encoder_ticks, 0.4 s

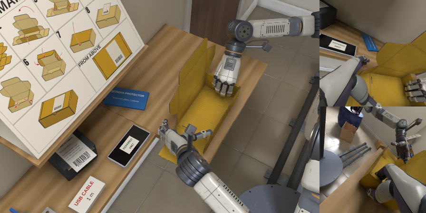R joints 26 41 -44 108 81 -75 -59, 400 -119 838, -1 4 -100, -20 98 4, 3, tips 16 34 124, 22 53 125, 4 51 124, -13 48 121, -27 50 110. L joints -12 24 -5 118 61 -51 44, 437 114 882, 0 -91 -41, -96 -12 25, 96, tips 15 30 112, 21 -123 113, 4 -123 115, -13 -124 111, -29 -119 91. Torso joints 737. Base. Camera 176 699 1809, 32 -52 -79, -85 -53 0
2345,2520,1545,3274,2967,1196,1374,3,16,34,124,22,53,125,4,51,124,-13,48,121,-27,50,110,1911,2323,1991,3389,2737,1462,2548,96,15,30,112,21,-123,113,4,-123,115,-13,-124,111,-29,-119,91,737,0,0,2048

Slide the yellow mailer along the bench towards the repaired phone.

2346,2519,1544,3274,2965,1196,1376,4,16,32,124,21,55,126,4,54,124,-13,49,121,-27,52,110,1911,2324,1992,3388,2740,1463,2547,96,15,30,112,21,-123,113,4,-123,115,-13,-124,111,-29,-120,89,737,0,0,2048
